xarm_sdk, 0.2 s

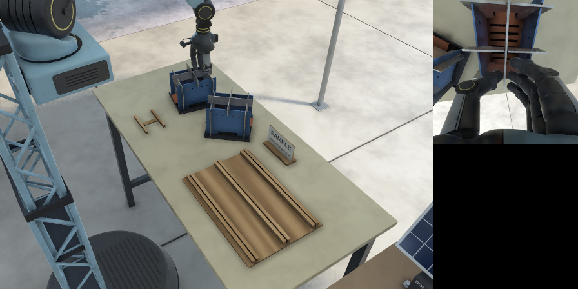R 699 278 1009, 1 5 -100, 23 97 5, 7, tips 0 -17 176, 30 15 178, 0 13 179, -30 14 178. Camera -106 -1020 1940, 41 61 -67, 83 -56 0
arm.set_servo_cartesian([698.9, 278.0, 1009.5, 177.1, -0.4, 166.9])
arm.set_gripper_position(36)
arm.move_thumb(0.0, -17.0, 175.8)
arm.move_index(30.3, 15.3, 178.0)
arm.move_middle(0.0, 12.9, 178.5)
arm.move_ring(-30.3, 14.5, 178.3)

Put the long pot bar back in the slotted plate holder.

arm.set_servo_cartesian([699.1, 278.3, 1002.2, 177.0, -0.3, 166.9])
arm.set_gripper_position(0)
arm.move_thumb(0.0, -12.0, 175.8)
arm.move_index(30.3, 10.3, 178.0)
arm.move_middle(0.0, 6.9, 178.6)
arm.move_ring(-30.3, 8.5, 178.3)
